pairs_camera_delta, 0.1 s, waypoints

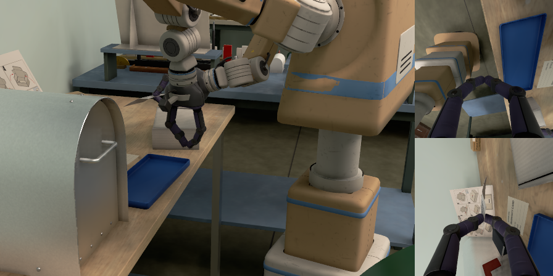R -134 -115 1547, -92 23 33, 27 96 7, 0, tips 0 -6 145, 0 4 146. L -44 9 1284, 5 88 48, -89 -18 43, 0, tips 0 8 145, 0 -5 146. Base. Camera 580, 2 -94 -33

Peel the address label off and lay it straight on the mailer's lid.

R: position x=+1 y=+0 z=+0 rotation rx=+0.1 ry=+0.0 rz=+0.1 grip=+1 thumb thumb_x=+0 thumb_y=+22 thumb_z=-14 index index_x=+0 index_y=-34 index_z=-24 | L: position x=+1 y=-1 z=+1 rotation rx=+0.2 ry=-0.1 rz=+0.0 thumb thumb_x=+0 thumb_y=-3 thumb_z=+0 index index_x=+0 index_y=+3 index_z=-1 | base forward=+9 left=-78 turn_left=-7.0
